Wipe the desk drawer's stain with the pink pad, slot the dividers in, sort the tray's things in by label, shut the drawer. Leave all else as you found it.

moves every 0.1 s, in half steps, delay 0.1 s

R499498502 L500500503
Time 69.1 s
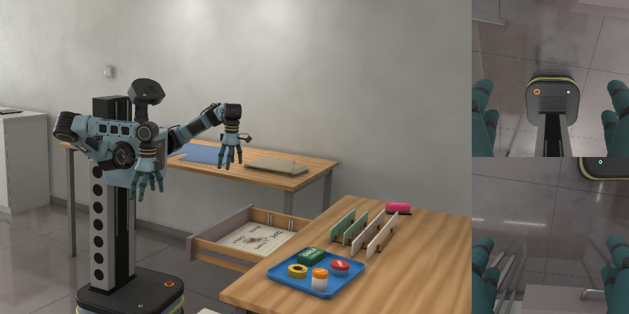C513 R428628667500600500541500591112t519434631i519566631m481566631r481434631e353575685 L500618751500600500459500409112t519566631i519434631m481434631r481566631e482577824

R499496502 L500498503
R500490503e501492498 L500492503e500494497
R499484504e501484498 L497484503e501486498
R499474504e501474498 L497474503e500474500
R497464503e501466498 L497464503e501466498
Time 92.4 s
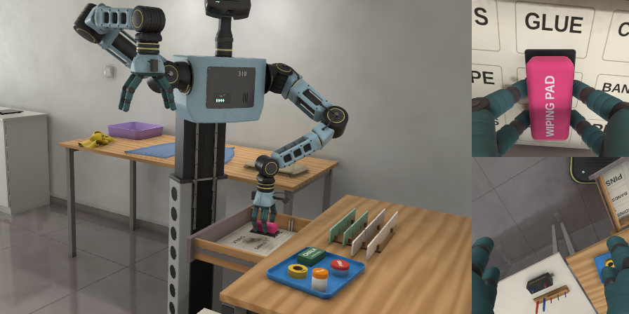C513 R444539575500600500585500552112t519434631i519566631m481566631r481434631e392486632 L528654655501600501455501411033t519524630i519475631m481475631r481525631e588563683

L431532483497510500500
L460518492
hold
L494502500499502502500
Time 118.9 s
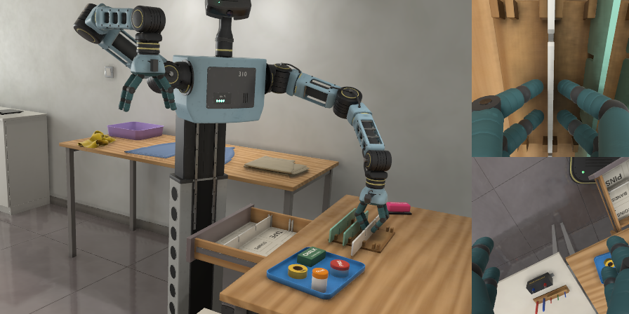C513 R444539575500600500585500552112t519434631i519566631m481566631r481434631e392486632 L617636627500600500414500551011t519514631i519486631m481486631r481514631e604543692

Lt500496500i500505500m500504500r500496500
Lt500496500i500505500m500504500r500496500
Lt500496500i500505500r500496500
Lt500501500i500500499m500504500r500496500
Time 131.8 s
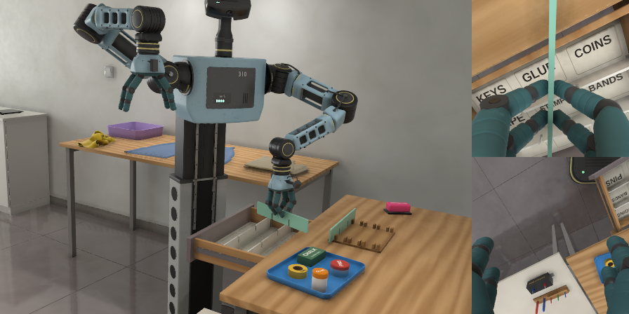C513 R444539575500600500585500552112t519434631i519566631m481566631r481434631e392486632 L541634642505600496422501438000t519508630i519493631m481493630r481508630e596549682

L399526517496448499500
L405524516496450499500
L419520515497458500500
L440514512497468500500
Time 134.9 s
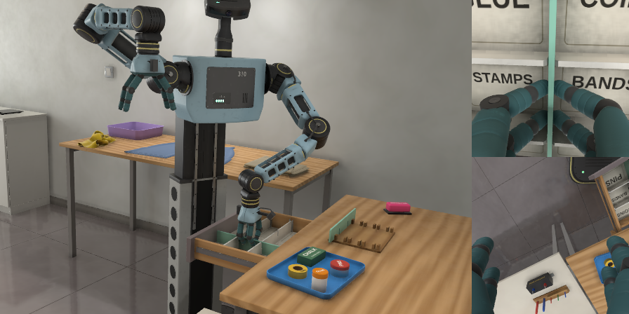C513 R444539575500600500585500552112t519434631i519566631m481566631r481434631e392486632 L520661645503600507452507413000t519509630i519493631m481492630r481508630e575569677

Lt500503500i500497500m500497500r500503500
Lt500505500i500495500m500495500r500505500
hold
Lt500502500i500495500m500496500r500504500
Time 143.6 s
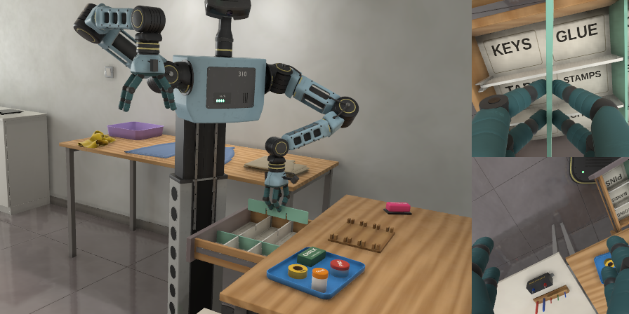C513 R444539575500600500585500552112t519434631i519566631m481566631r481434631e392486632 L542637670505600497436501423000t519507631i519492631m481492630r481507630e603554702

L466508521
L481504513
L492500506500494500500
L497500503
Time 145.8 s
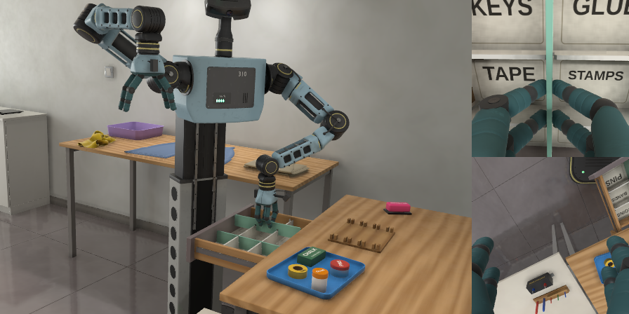C513 R444539575500600500585500552112t519434631i519566631m481566631r481434631e392486632 L536657673504600504450505413000t519507631i519492631m481492631r481507630e595566700

L502538501
L502522501499500502500
L500510503
hold
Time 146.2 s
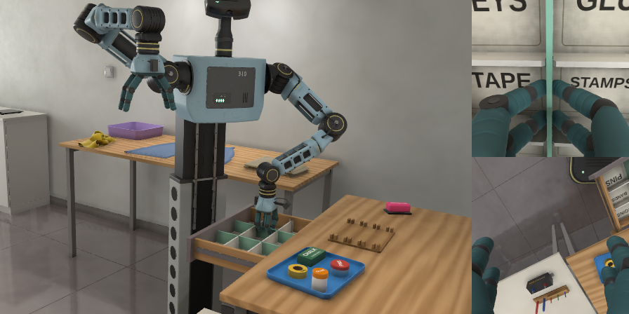C513 R444539575500600500585500552112t519434631i519566631m481566631r481434631e392486632 L536661673503600504450505413000t519507631i519492631m481492631r481507630e594567699

hold
hold
R500498503500462500500 Lt500492496i500513494m500510496r500491496
R500498503500422500500 L500500503t500501500i500500501m500499500r500500501
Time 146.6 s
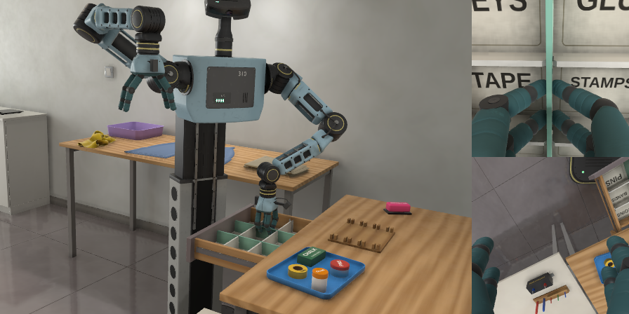C513 R444539575500600500584500555112t519434631i519566631m481566631r481434631e392486632 L536661673503600504450504413000t519507631i519492631m481492631r481507630e594567700

R500498503500390500500 L500478503t500502500i500498500m500498500r500502500
R500500503500378500500 L502450501t500504500i500496500m500496500r500504500
R500498503500374500500 L504418501t500509500i500491499m500491500r500509500
R502498504500372500500 L516398503500502500500t500509500r500509500
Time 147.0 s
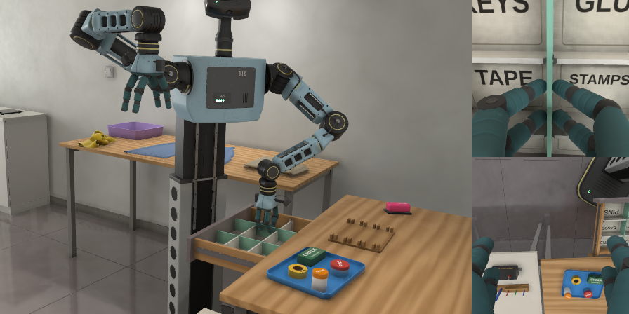C513 R444539575500600501537499593112t519434631i519566631m481566631r481434631e390493628 L537655673503600503450504413009t519512631i519487631m481487631r481512631e596565700

R502498504498372499500 L542394507500510500500i500495500m500495500r500506500
R500500506500372500500 L573400510500518500500t500502500i500498500
R502498504500372500500 L600408512499524502500e563400572
R500500503500372500500e496524486 L615414513499526502500
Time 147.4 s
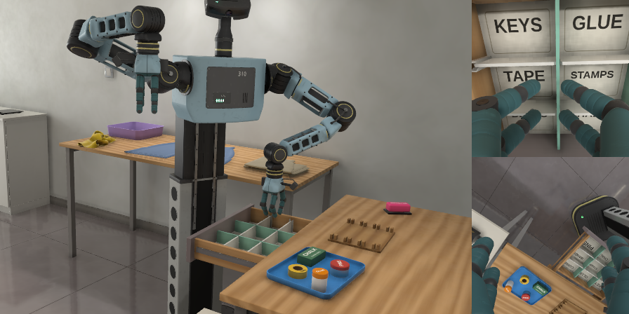C513 R444539575500600500477500597112t519434631i519566631m481566631r481434631e388498626 L543641674503600503446504416020t519518631i519482631m481482631r481518631e602557704

R500498503500372500500e498514493 L622418514499528502500
R499498504500370500500e498508496 L623418516499528502500
R499498504498370499500e502496501 L623420516499528502500
R499498504500370497500 L623418516499528502500
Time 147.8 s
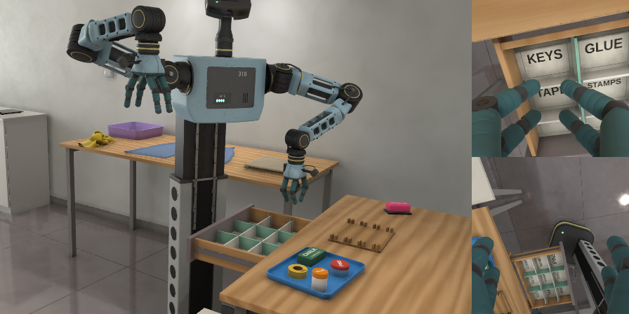C513 R444539575500600501420499560112t519434631i519566631m481566631r481434631e388501624 L562629675502600502434502425020t519518631i519482631m481482631r481518631e610541720

R500500503500372500500e502494501 L623420516499528502500
R500500503500372500500e501500498 L623420513499530502500
R500500503500372500500e503496500 L623420513499530502500
R500500503500378500500e502496501 L619422514499528502500
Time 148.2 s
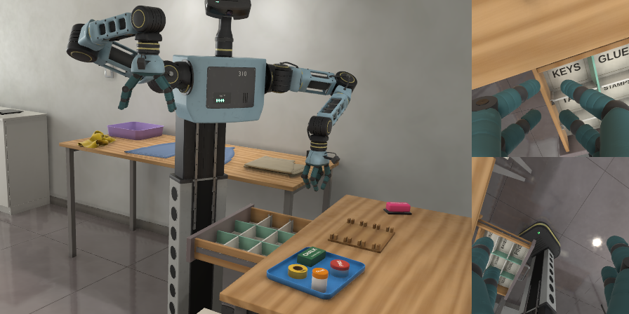C513 R444539575500600501400500494112t519434631i519566631m481566631r481434631e388501624 L581616677501600501423501436020t519518631i519482631m481482631r481518631e609531740

R499498502500410500500 L603432514499524502500
L583444510499520502500
L554464507
R499500502500492500500
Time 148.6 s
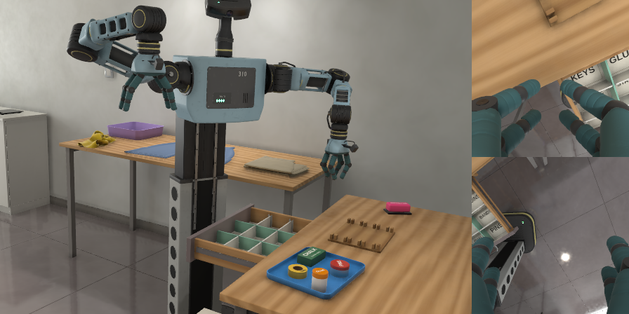C513 R444539575499600501414500450112t519434631i519566631m481566631r481434631e388501624 L597606679499600500416499446020t519518631i519482631m481482631r481518631e604528751

L510492503
hold
hold
hold
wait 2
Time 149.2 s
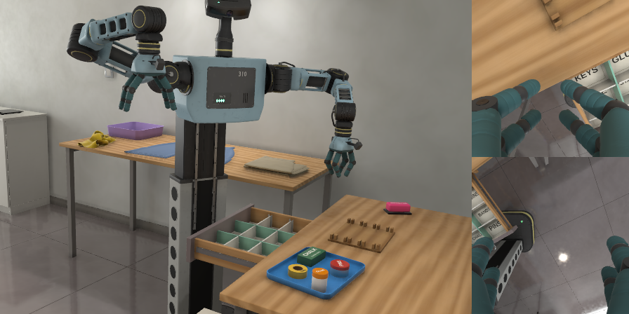C513 R444539575499600501415500448112t519434631i519566631m481566631r481434631e388501624 L600605679500600500415499448020t519518631i519482631m481482631r481518631e603528753

R498498506
hold
hold
hold
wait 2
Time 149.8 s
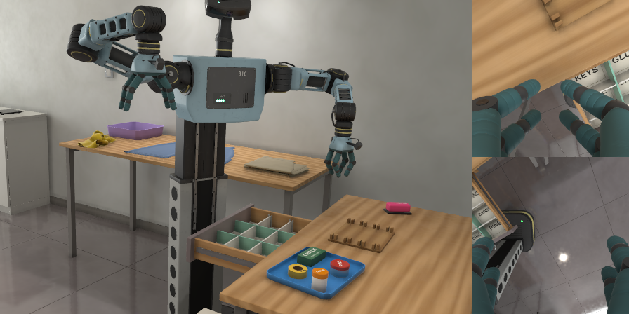C513 R444539576499600501415500448112t519434631i519566631m481566631r481434631e388501624 L600605679500600500415500448020t519518631i519482631m481482631r481518631e603528753

B499499503
B498498510
B496496517
B495494524
B494492531
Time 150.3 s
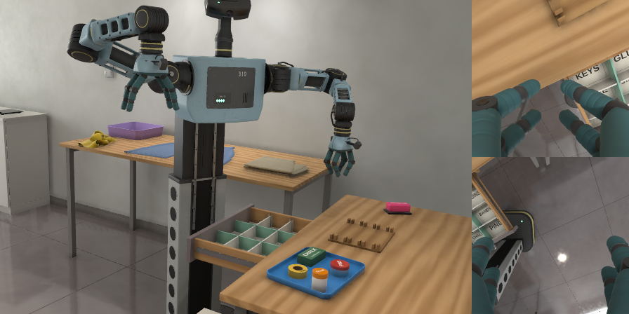C513 R447539574499600501416500445112t519434631i519566631m481566631r481434631e389501620 L599605683499600500416499445020t519518631i519482631m481482631r481518631e599528758

B492491538
R497500500 B491489543
B490488549
B489486555
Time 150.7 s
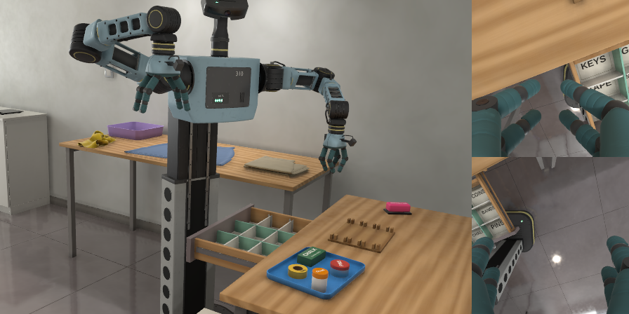C513 R455539572499600501422500437112t519434631i519566631m481566631r481434631e393501613 L596605695500600500422499437020t519518631i519482631m481482631r481518631e590528769

B487485561
B487484566
B486483570
B485481574
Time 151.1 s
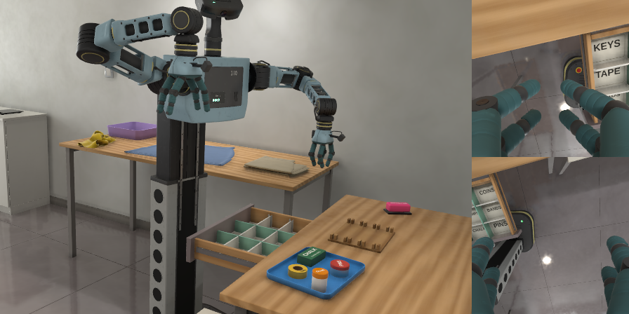C513 R473539570499600500437500423112t519434631i519566631m481566631r481434631e406501596 L586605719500600500437499423020t519518631i519482631m481482631r481518631e562528792

B484480577
B484479580
B484479582
B484479584
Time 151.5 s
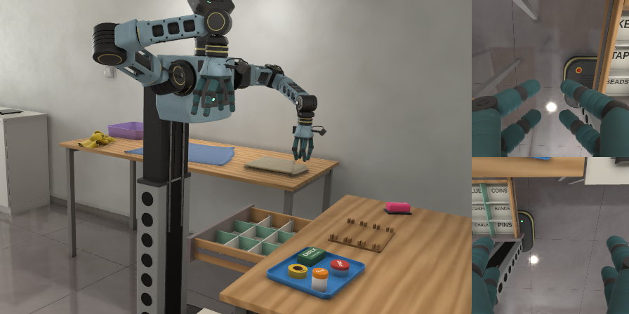C513 R493539572499600500456500410112t519434631i519566631m481566631r481434631e422501581 L569605743500600499456499410020t519518631i519482631m481482631r481518631e528528809

B483479586
B483478586
B483478586
R496500499501500498500 B483478585
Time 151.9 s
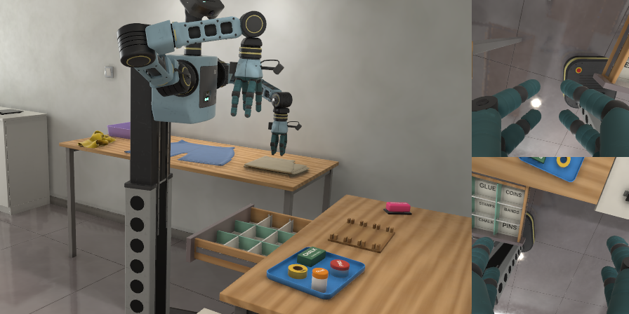C513 R515539580499600500480500402112t519434631i519566631m481566631r481434631e444501570 L545605764500600499480499402020t519518631i519482631m481482631r481518631e488528817

B484479584
B484479583
B484480580
B484480577
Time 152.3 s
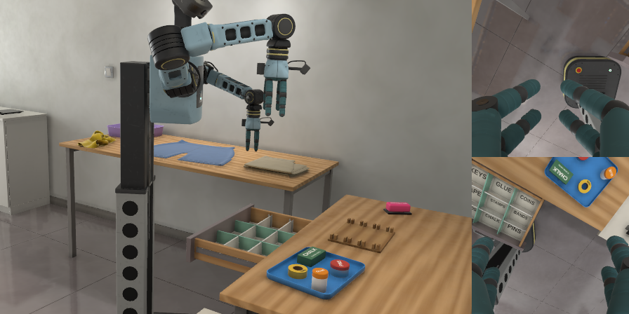C513 R531539590499600500502500400112t519434631i519566631m481566631r481434631e461501566 L520604777500600499502499400020t519518631i519482631m481482631r481518631e458528817

B486481574
B486482570
B487484565
B488485560
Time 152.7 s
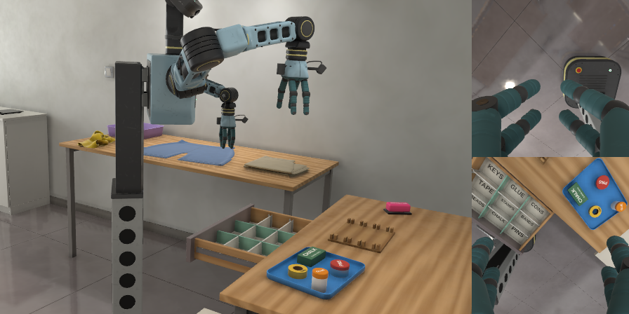C513 R546539606499600500527500404112t519434631i519566631m481566631r481434631e486501566 L490605784500600499527499404020t519518631i519482631m481482631r481518631e417528807

B489487555
B490488549
B491489543
R497498500 B492491537
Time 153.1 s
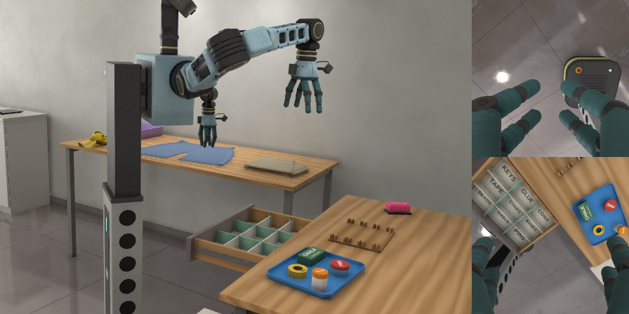C513 R554539618499600500541500409112t519434631i519566631m481566631r481434631e500501568 L470605785500600499541499409020t519518631i519482631m481482631r481518631e395528796

B493493531
B495494524
B497496517
B498498509
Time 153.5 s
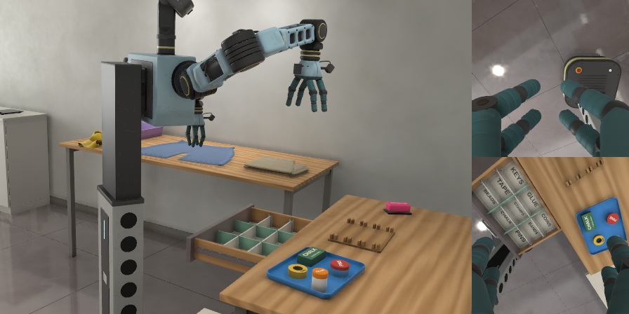C513 R557539624499600500549500413112t519434631i519566631m481566631r481434631e506501570 L460604784500600500549499413020t519518631i519482631m481482631r481518631e386528791

hold
hold
hold
R498516480500506500500t500503500i500497500m500497500r500503500e485498493
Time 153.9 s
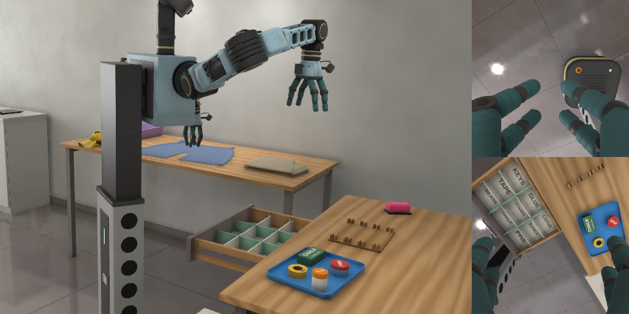C513 R557539625499600500550500413112t519434631i519566631m481566631r481434631e507501571 L458605784500600500550499413020t519518631i519482631m481482631r481518631e384528790

R498534459500512500500t500512500i500488500m500488500r500512500e470504483
R500558432500522500500t500512500e450502473
R500574411500528500500t500511500i500489500m500489500r500511500
R500586398500532500500t500511499i500490499m500490499r500510499
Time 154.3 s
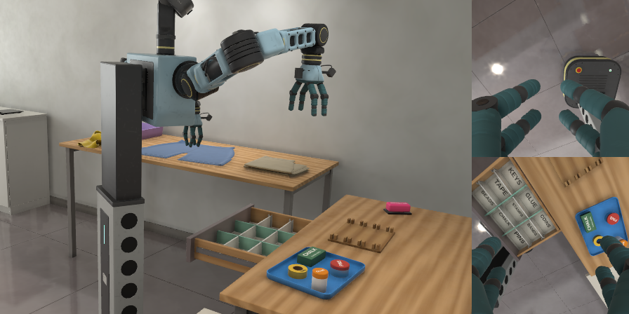C513 R558543621499600500545501411096t519444631i519557632m481557632r481443632e503502569 L458605784500600499550499413020t519518631i519482631m481482631r481518631e384528789

R500594392498534499500t500511500i500489500m500489500r500511500
R500596392498534499500t500511500i500489500m500489500r500511500
R501596391498534499500t500512500i500488500m500488500r500512500
R501594391498534499500t500512500i500489500m500489500r500511500
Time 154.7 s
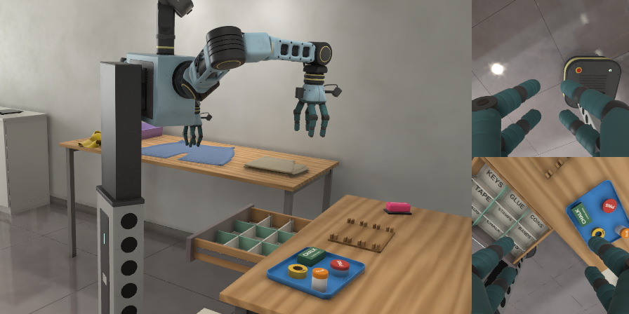C513 R558559603499600501527501404069t519459631i519544631m481544631r481456631e491499565 L458605784500600500550499413020t519518631i519482631m481482631r481518631e384528790

R500594389498534499500t500512500i500489500m500489500r500511500
R500594389498536499500t500505500i500489500m500489500r500511500
R500594389498536499500t500504500i500495500m500495500r500505500
R500594389497536500500t500501500
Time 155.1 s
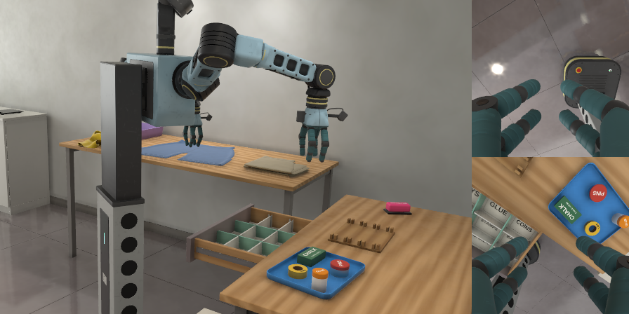C513 R559574586499600501508501400044t519470631i519531631m481531631r481469631e488499564 L458605784500600500550499413020t519518631i519482631m481482631r481518631e384528790

R502596389496534499500t500507498i500492498m500492498r500508498
R502596389496534499500t500501500i500498500m500498500r500502500
R501596391497534497500t500505499i500491498m500491498r500509498
R501594391498534499500t500498501i500501501m500501501r500499501
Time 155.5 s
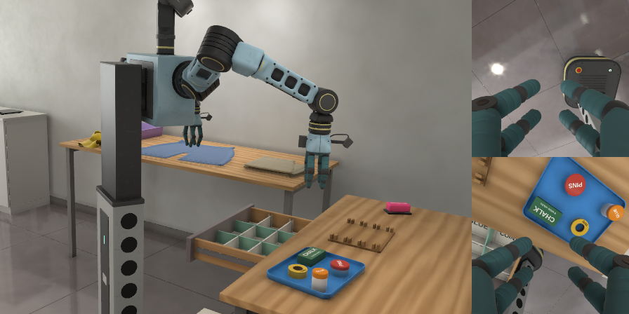C513 R559589569499600501489501401036t519474631i519527631m481527631r481473631e491502564 L458604784500600500550499413020t519518631i519482631m481482631r481518631e384528790

R501594391498534499500i500502500m500502500r500498500
R501594391497534500500
R501596391496534499500i500502500m500502500r500498500
R503594392496534499500
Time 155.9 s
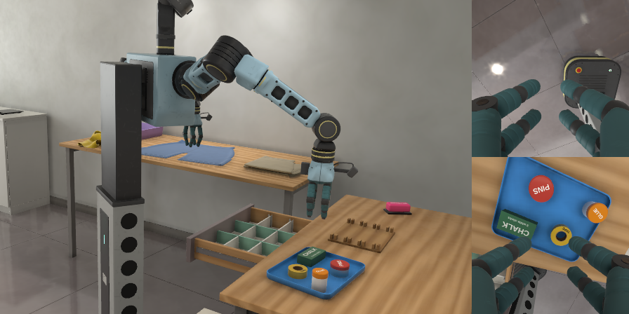C513 R560604552499600502471501404038t519473631i519527631m481527631r481473631e497510563 L458604784500600500550499413020t519518631i519482631m481482631r481518631e384528790

R502590396497534497500
R503578410497530497500
R501562428497524497500
R500540453
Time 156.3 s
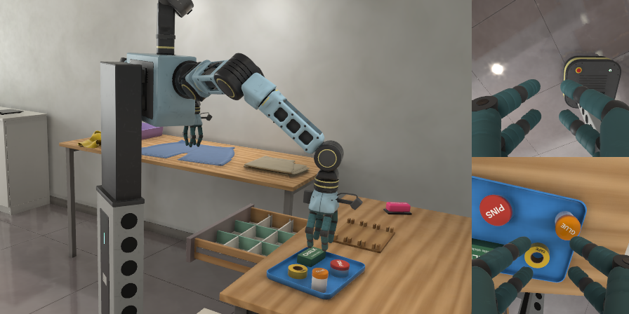C513 R560617538500600501456501410038t519473631i519527631m481527631r481473631e503518564 L458604784500600500550499413020t519518631i519482631m481482631r481518631e384528790

R501520474497508500500
hold
hold
hold
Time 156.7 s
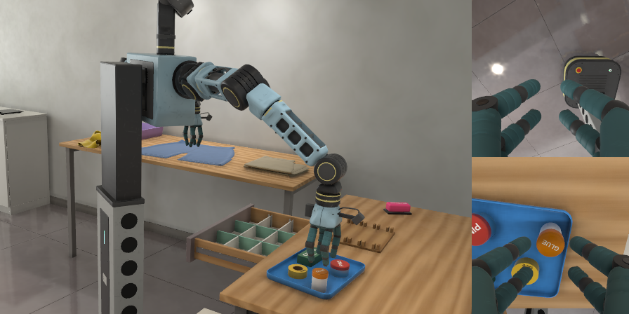C513 R560622532500600500451500413038t519473631i519527631m481527631r481473631e507524565 L458604784500600500550500413020t519518631i519482631m481482631r481518631e384528790

hold
R496518499
R494536500
R494552500
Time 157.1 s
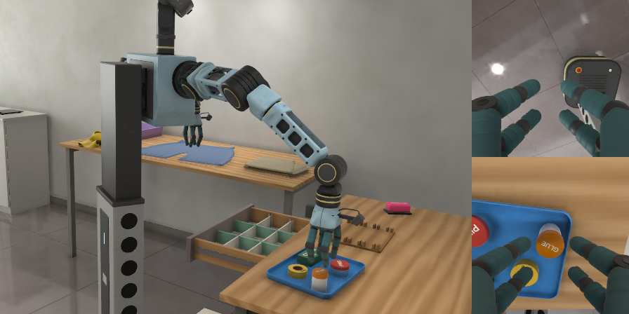C513 R560623532500600500450500413038t519473631i519527631m481527631r481473631e507524566 L458604784500600500550500413020t519518631i519482631m481482631r481518631e384528790

R494558500
R497556500
R497548500
R497532500
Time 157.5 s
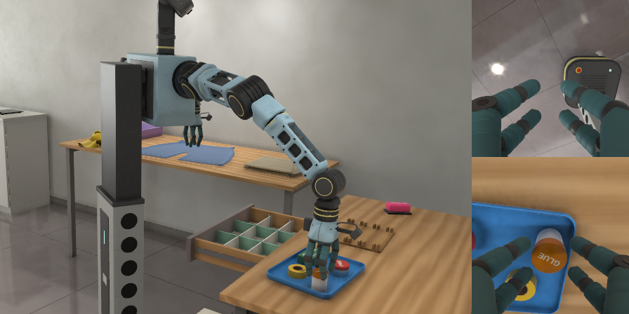C513 R560632532500600500450500413038t519473631i519527631m481527631r481473631e510530568 L458604784500600500550500413020t519518631i519482631m481482631r481518631e384528790

R497516500
hold
hold
hold
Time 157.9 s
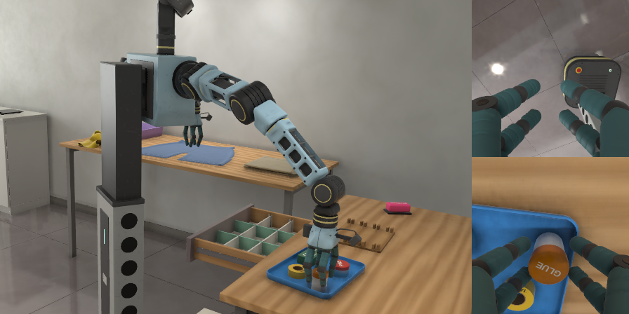C513 R560636532500600500450500413038t519473631i519527631m481527631r481473631e512533569 L458604784500600500550500413020t519518631i519482631m481482631r481518631e384528790

hold
hold
hold
R499498502
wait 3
Rt500506500i500495500m500495500r500505500
Rt500512500i500489500m500489500r500511500
Rt500513500i500488500m500489500r500511500
Rt500506500i500490500m500490500r500510500
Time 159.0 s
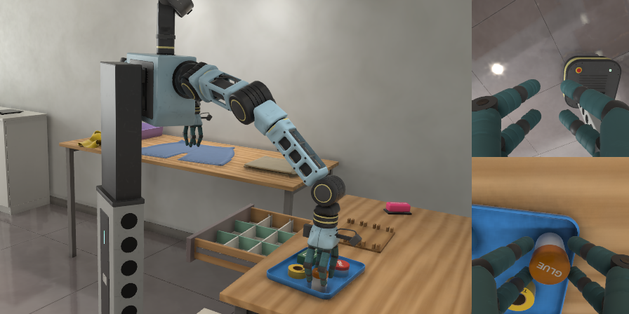C513 R560636532500600500450500413029t519478631i519524631m481524631r481476631e512533569 L458604784500600500550500413020t519518631i519482631m481482631r481518631e384528790

Rt500501500i500495500m500501500r500499500
Rt500504498i500496498m500495498r500504498
Rt500509497i500492496m500490496r500510496
Rt500510496i500489495m500487495r500513495
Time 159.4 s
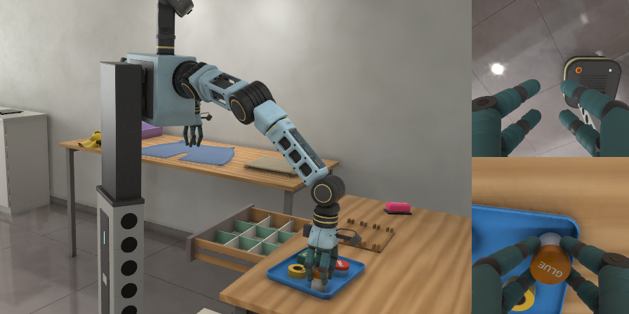C513 R560636532500600500450500413018t519483632i519517631m481519631r481481631e512533569 L458604784500600500550500413020t519518631i519482631m481482631r481518631e384528790

R497494500t500507498i500491497m500490497r500509497
R497472503m500490497
R497452510i500491497
R492446543m500489497r500509498
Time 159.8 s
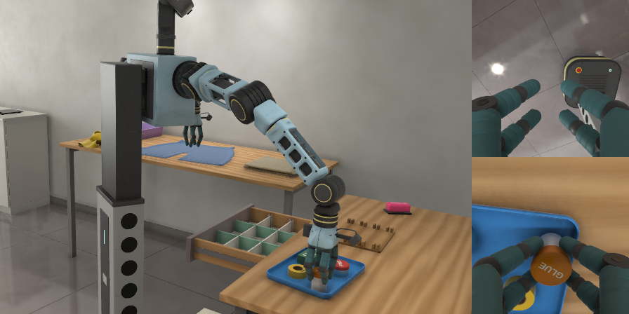C513 R560635533500600500451500413014t519486631i519516630m481518631r481483630e512533569 L458604784500600500550500413020t519518631i519482631m481482631r481518631e384528790

R488456582m500489496r500509497
R485470616t499506497i500490496
R485480635t499508497i500489496m500488496r500511496
R485486642i500487495m500486495r500513495
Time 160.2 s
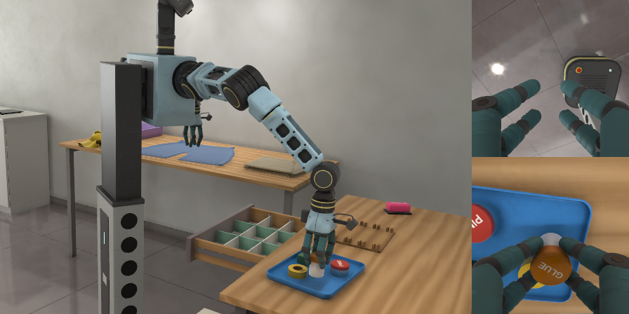C513 R559628545500600499450499413014t519486631i519516630m481517630r481483630e505520565 L458604784500600500550500413020t519518631i519482631m481482631r481518631e384528790

R483490646e481472494
R483494646
R483496646i500488496
R483502646
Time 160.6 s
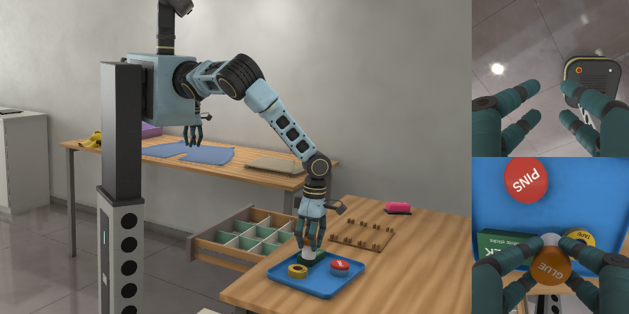C513 R557626567500600499451499413014t519486630i519516630m481517630r481484630e503517564 L458605784500600500550500413020t519518631i519482631m481482631r481518631e384528790

R482504645
R482510645501500498500
R483512643
R483516643
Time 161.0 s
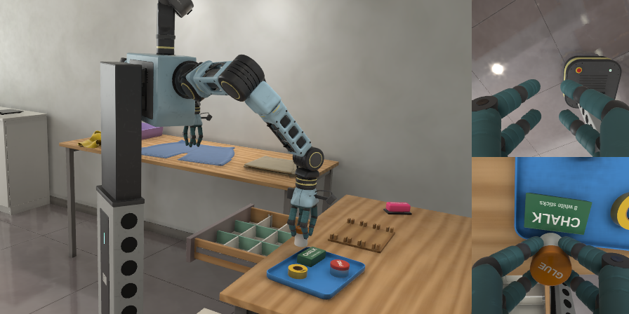C513 R555627587500600499451499413014t519486630i519516630m481517630r481484630e505518565 L458605784500600500550500413020t519518631i519482631m481482631r481518631e384528790

R485518642
R483520640503500500500
R485520642
R483522640
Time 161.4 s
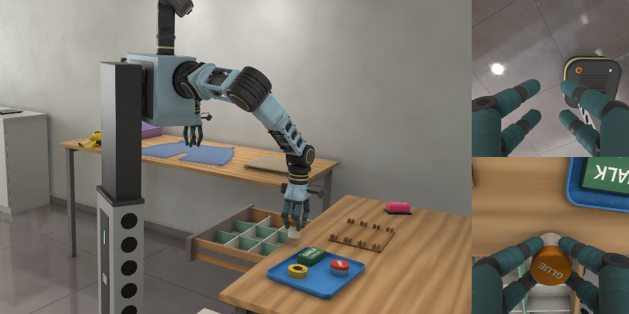C513 R552630609500600499451499413014t519486630i519516630m481517630r481484630e511526568 L458605784500600500550500413020t519518631i519482631m481482631r481518631e384528790

R483526640
R483532638
R485536632e547582569
R487534615
